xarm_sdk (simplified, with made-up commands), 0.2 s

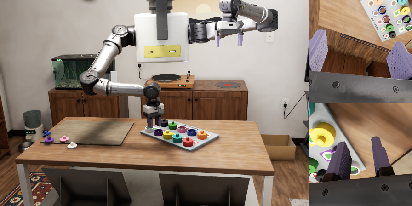R 425 -77 115, 1 0 -100, 48 -88 0, 34. L 448 280 502, 0 0 -100, 0 -100 0, 94. Base. Camera 1953 -140 705, -95 4 -30, 6 100 -3
right.set_servo_cartesian([425.1, -76.9, 115.3, 180.0, -0.5, 28.5])
right.set_gripper_position(308)
left.set_servo_cartesian([448.2, 280.3, 502.4, 179.9, -0.1, 0.1])
left.set_gripper_position(850)
base.move(0.0, 0.0, 0.0)

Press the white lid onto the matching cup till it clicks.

right.set_servo_cartesian([423.2, -133.5, 115.3, 180.0, 0.0, 24.5])
left.set_servo_cartesian([448.2, 280.3, 502.3, 180.0, 0.0, 0.1])
base.move(0.0, 0.1, 0.0)
